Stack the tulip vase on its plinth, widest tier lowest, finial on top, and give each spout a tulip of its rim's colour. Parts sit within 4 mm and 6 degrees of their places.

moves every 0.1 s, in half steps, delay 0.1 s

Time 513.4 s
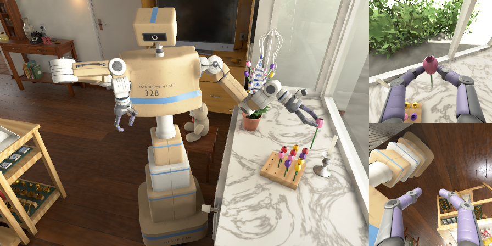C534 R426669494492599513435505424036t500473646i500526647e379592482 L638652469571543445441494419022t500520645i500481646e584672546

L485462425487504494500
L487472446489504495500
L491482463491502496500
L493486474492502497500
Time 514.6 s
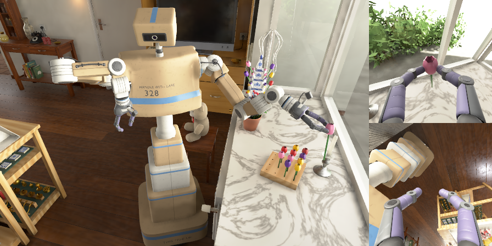C534 R426669494492599513435505424036t500473646i500526647e379592482 L633642445572531437438486423022t500520645i500481646e574667526

hold
B500500501
B499499508
B496497522
B494494539
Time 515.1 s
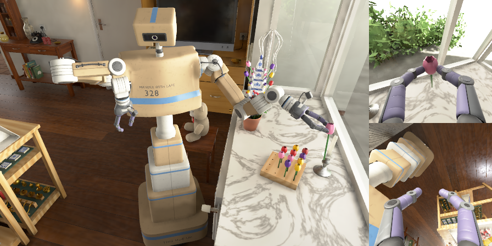C534 R426669493492599513435505424036t500473646i500526647e379592482 L634642446572531438439486422022t500520645i500481646e574667527

B492492553
B490490563
B489489570
B489489571
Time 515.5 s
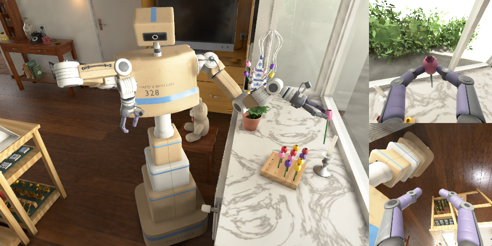C534 R433669491490599512447505415036t500473646i500526647e388592473 L645642475580531449451486414022t500520645i500481646e575667546

B490490569
B490490563
B492492551
B494494538
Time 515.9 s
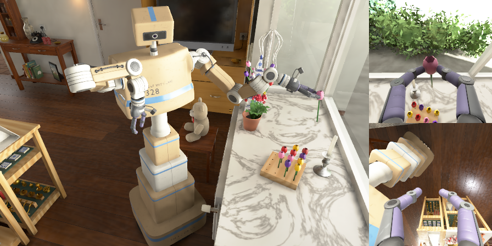C534 R443669489488599510465505406036t500473646i500526647e402592462 L654642516589531466469486406022t500520645i500481646e571667571

B497497522
hold
hold
hold
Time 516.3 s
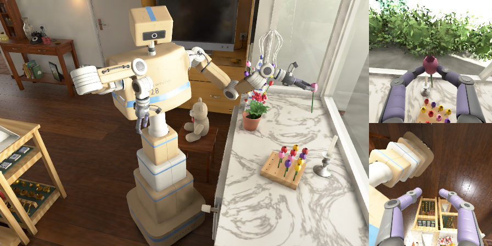C534 R447669489487599509472505404036t500473646i500526647e408592459 L655642531591531473476486404022t500520645i500481646e568667581

hold
hold
hold
hold
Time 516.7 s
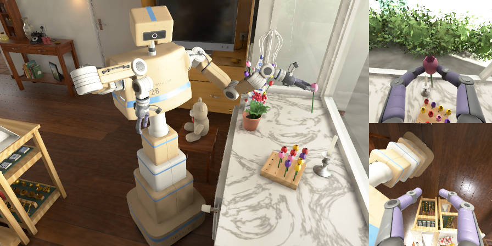C534 R447669489487599509472505404036t500473646i500526647e408592459 L655642531591531473476486404022t500520645i500481646e568667581

hold
B501502507
B501507519
B502513534
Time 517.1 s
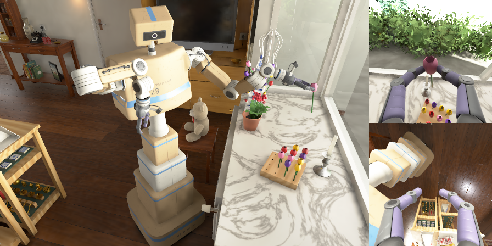C534 R448669489487599509473505404036t500473646i500526647e409592459 L656642534592531474477486404022t500520645i500481646e568667581

B503518547
B504522558
B504526566
B504529573
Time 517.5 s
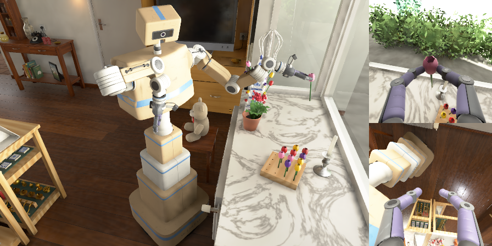C534 R467669493486599507488505401036t500473646i500526647e430592458 L666642568594531488492486401022t500520645i500481646e572667599

B504529574
B504528574
B504527570
B504525565
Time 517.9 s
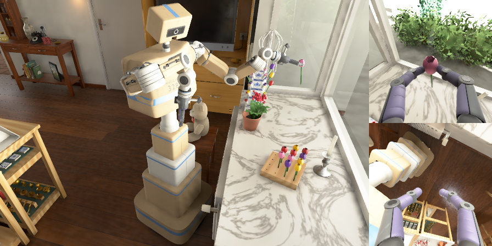C534 R494669504485599504510505401036t500473646i500526647e465592461 L672642621595531508513486402022t500520645i500481646e573667630

B503521554
B502516543
B502511528
B501505513
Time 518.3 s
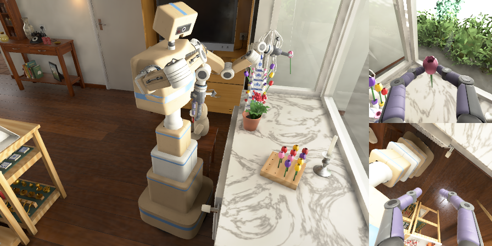C534 R510668515484599501524505403036t500473646i500526647e490592469 L670642657592531522527486405022t500520645i500481646e569667653

hold
hold
hold
hold
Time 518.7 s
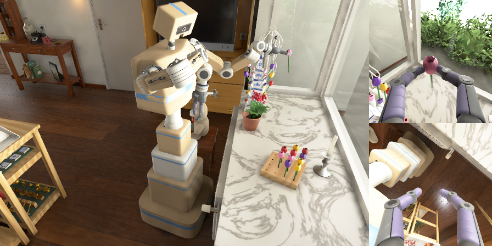C534 R511669515484599501525505403036t500473646i500526647e494592470 L669642659592531523529486405022t500520645i500481646e569667657

hold
hold
hold
L488498518502494504500
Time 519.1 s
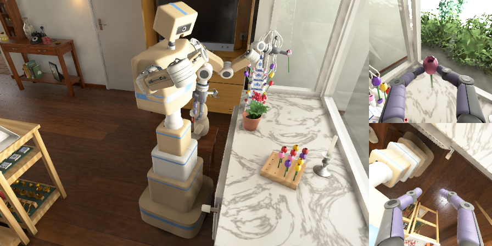C534 R512669516484599501525505403036t500473646i500526647e494592470 L669642659592531523529486405022t500520645i500481646e569667657

L481500540504486508500
L479504565506482513500
L481508583506480520500
L486510594504482527500
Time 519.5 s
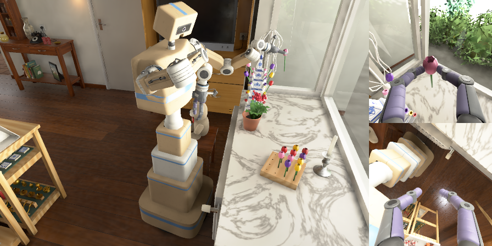C534 R511669516484599501525505403036t500473646i500526647e494592470 L666643669587536533538492408022t500520645i500481646e570664663

L492510600502486530500t500489496i500514495
L498512602501490532500
L503516600500494533500
L509518599497498534500
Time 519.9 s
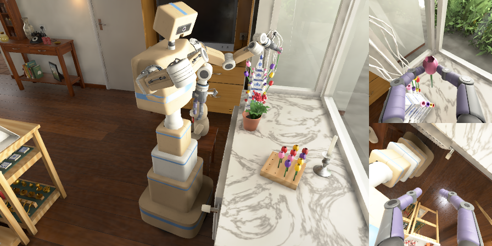C534 R512669516484599501525505403036t500473646i500526647e494592470 L665647691574554541548503412022t500520645i500481646e572657669

L509518595495500533500
L509518585496502528500
L508516568496504524500
L504514545496504517500
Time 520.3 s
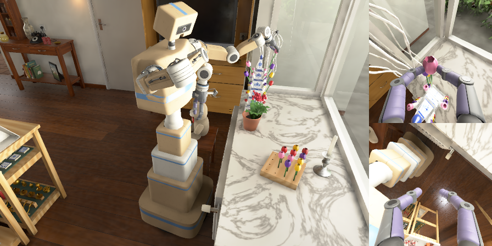C534 R512669516484599501525505403036t500473646i500526647e494592470 L668653710559570539546510412022t500520645i500481646e577644670

L499510528496502509500
L498506513
L497500505
hold
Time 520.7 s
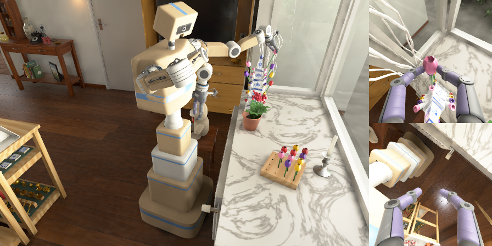C534 R511669516484599501525505403036t500473646i500526647e494592470 L669656716555575537544511411022t500520645i500481646e578636672

L496496499502500501500
hold
hold
L494496498
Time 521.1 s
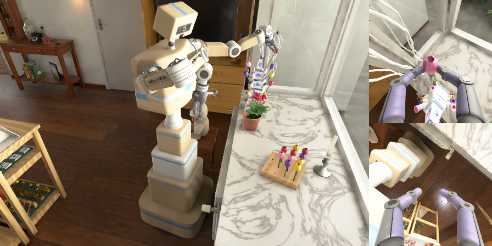C534 R512669516484599501525505403036t500473646i500526647e494592470 L669656716555575537544512411022t500520645i500481646e578635672

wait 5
L494494498
hold
L494496498
hold
hold
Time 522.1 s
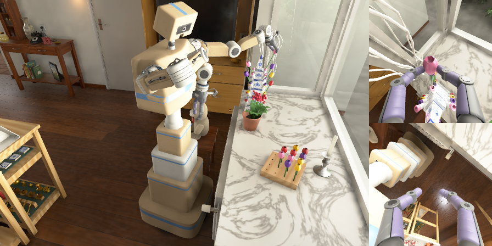C534 R512669516484599501525505403036t500473646i500526647e494592470 L668656716554575537544512411022t500520645i500481646e578636672

L491508496
L485518497498500499500
L486524500496498499500
L485526505492496502500
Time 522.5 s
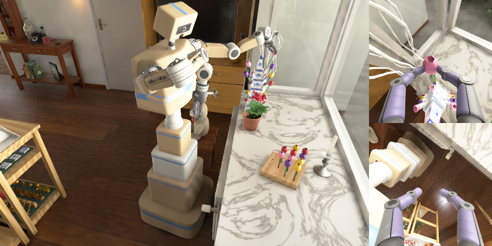C534 R512669516484599501525505403036t500473646i500526647e494592470 L667659716555575536544511411022t500520645i500481646e578639672

L485524505491496503500
L485524505491496503500
L486524503492496502500
L486522503492496502500
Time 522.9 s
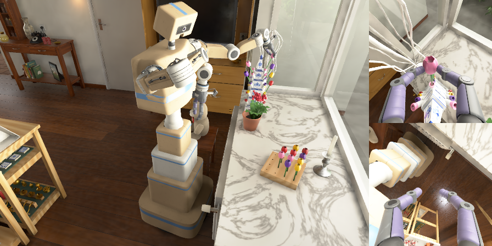C534 R512669516484599501525505403036t500473646i500526647e494592470 L665665717552579533546506412022t500520645i500481646e577641672

L490510501494498501500
hold
hold
Lt500492497i500510497
Lt500497499i500504499
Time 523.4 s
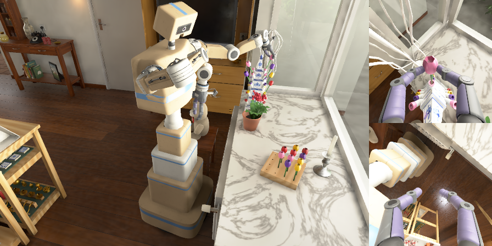C534 R511669516484599501525505403036t500473646i500526647e494592470 L664668717551580531548504412022t500520645i500481646e577642673

Lt500501500i500499500
Lt500503500i500497500
Lt500505500i500495500
Lt500509500i500491500
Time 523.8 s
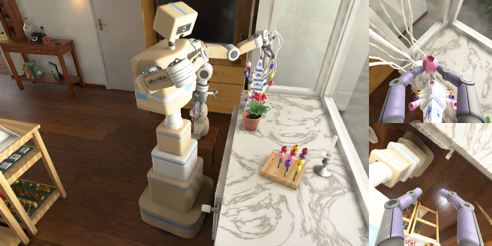C534 R512669516484599501525505403036t500473646i500526647e494592470 L664668717551580531547504412026t500522645i500479646e577642673

Lt500507500i500493500
hold
hold
hold
L492474495
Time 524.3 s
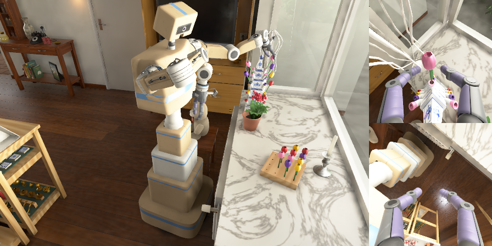C534 R512669516484599501525505403036t500473646i500526647e494592470 L664668717551580531547504412041t500529645i500471646e577642673

L485452490
L482444488501502498500
L485446483501504496500
L490452467503510492500
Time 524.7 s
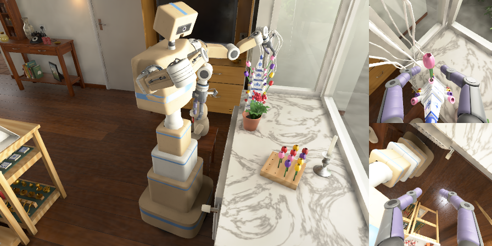C534 R512669516484599501525505403036t500473646i500526647e494592470 L662660716552580531547504412042t500529645i500471646e577641673

L495454449504518486500
L498458434505524482500
L499462425504530479500
L497470421505532477500
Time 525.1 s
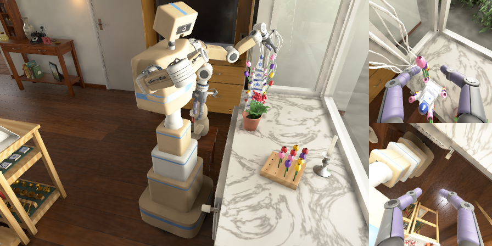C534 R512669516484599501525505403036t500473646i500526647e494592470 L662651706562574526537502407042t500529645i500471646e576646671

L494478422504532476500
L490484424501530477500
L488486427501530477500
L485490435500528481500
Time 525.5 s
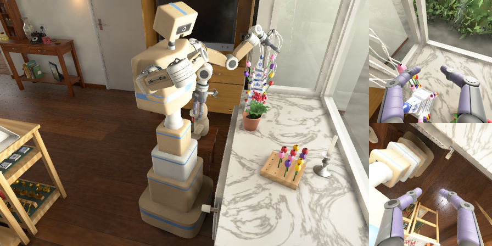C534 R511669516484599501525505403036t500473646i500526647e494592470 L662646690578561512515500401042t500529645i500471646e574656662

L485494447500522486500
L486496460500516488500
L487498472500512493500
L493498486499506497500
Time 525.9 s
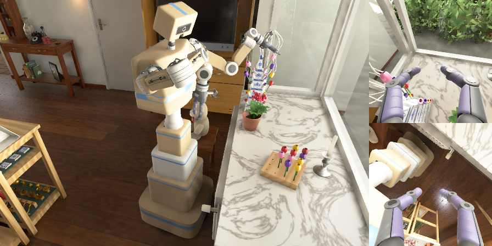C534 R512669516484599501525505403036t500473646i500526647e494592470 L660645678586551498498500400042t500529645i500471646e573662649

L496496495
hold
hold
hold
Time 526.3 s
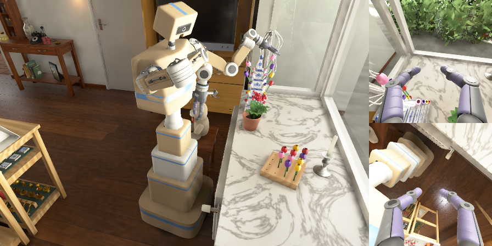C534 R512669516484599501525505403036t500473646i500526647e494592470 L659645676587550496495500400042t500529645i500471646e572662648

hold
L498496499
hold
hold
L497496501
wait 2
B500499496
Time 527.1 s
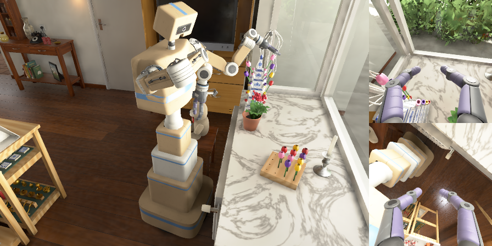C534 R511669516484599501525505403036t500473646i500526647e494592470 L659645676586550496495500400042t500529645i500471646e573662648

B500494485
B499487470
B498480455
B497475442
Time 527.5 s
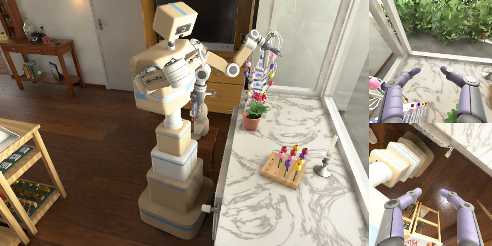C534 R508668513484599501521505402036t500473646i500526647e487592467 L662646667586550492491500400042t500529645i500471646e574662641

B497471433
B497469428
B497470429
B497471432
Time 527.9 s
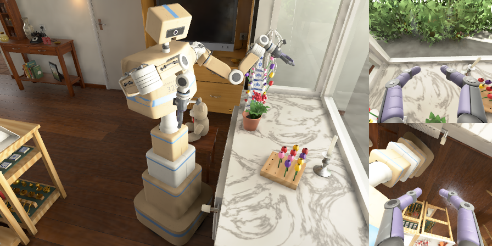C534 R486669497485599505503505400036t500473646i500526647e459592457 L667645620583550477473500404042t500529645i500471646e576662612

B497474442
B498478451
B499486467
B499493482
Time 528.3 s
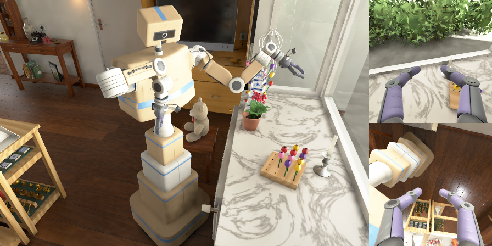C534 R464669488486599507485505401036t500473646i500526647e431592453 L663645577578550462456500410042t500529645i500471646e573662585

hold
hold
hold
hold
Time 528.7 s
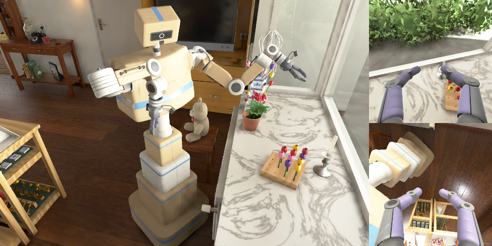C534 R461668487486599508482505402036t500473646i500526647e426592453 L663645570577550460454500411042t500529645i500471646e572662580

hold
hold
hold
hold
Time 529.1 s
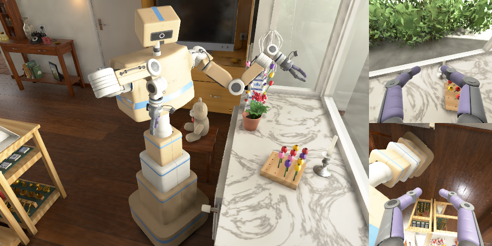C534 R461669487486599508482505402036t500473646i500526647e426592453 L663645570577550460454500411042t500529645i500471646e572662580

R497502501 L497500501
R497510501e502512501 L497508501e501510498
R497522501e502524501 L496520499e501524498
R497532501e500536500 L496532499e503536499
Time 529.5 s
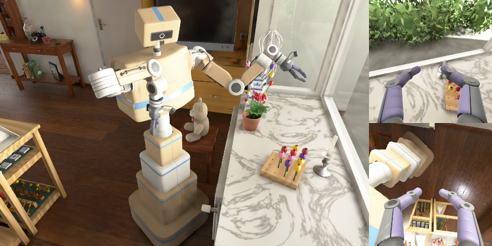C534 R461670487486599508482505402036t500473646i500526647e426593453 L663646570577550460454500411042t500529645i500471646e572662580

R496542502e501546498 L497542501e501544498
R496552502e505554496 L497550501e498548496
R497552501e506552494 L497550501e496548495
R497550501e505550496 L497546501e498546496
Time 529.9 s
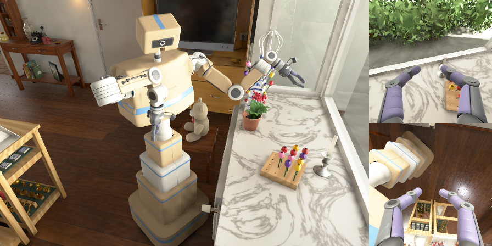C534 R461679487486599508482505402036t500473646i500526647e426602453 L663656570577550460454500411042t500529645i500471646e572672580

R497544501e502548497 L497542501e501544498
R496540502e501546498 L496540499e501544498
R496540502e501544498 L496540499e501544498
R497544501e504546498 L497542501e501546498
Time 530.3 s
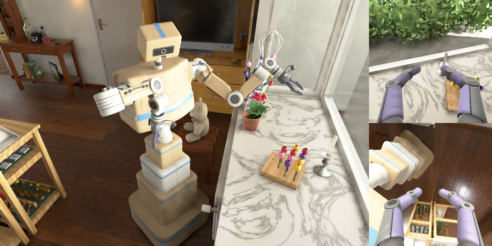C534 R461689487486599508482505402036t500473646i500526647e427612452 L663666570577550460454500411042t500529645i500471646e572681580

R497542501e502546497 L497538501e503542499
R497542501e502546497 L497540501e503544499
R497546501e502550497 L497544501e501546498
R497544501e502548497 L496542502e501546498
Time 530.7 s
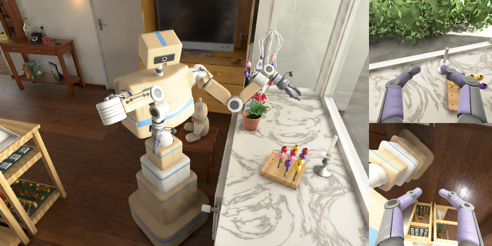C534 R461699487486599508482505402036t500473646i500526647e427622452 L663676570577550460454500411042t500529645i500471646e572691580

R497542501e503548495 L497540501e501546498
R497540501e502546497 L497538501e503544499
R496544502e505548496 L497542501e502546497
R496542502e505546496 L497538501e502544497
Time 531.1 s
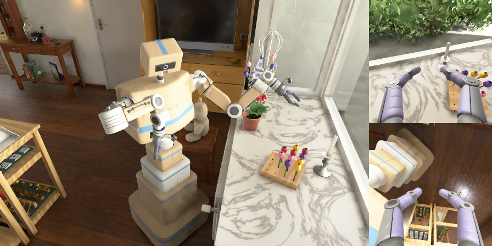C534 R461709487486599508482505402036t500473646i500526647e427632451 L663686570577550460454500411042t500529645i500471646e573701579

R497538501e502542497 L497534501e503542499
R497530501e500538500 L496528502e508538503
R497518501e500528500 L496516502e508528503
Le504514501
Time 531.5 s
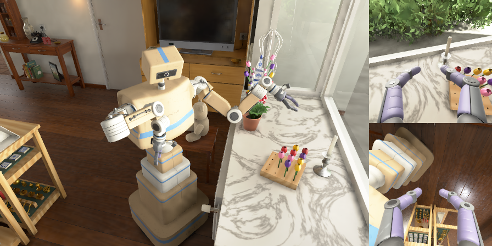C534 R461717487486599508482505402036t500473646i500526647e427641451 L663694570577550460454500411042t500529645i500471646e574710580

R497500501 L497498501
hold
hold
hold
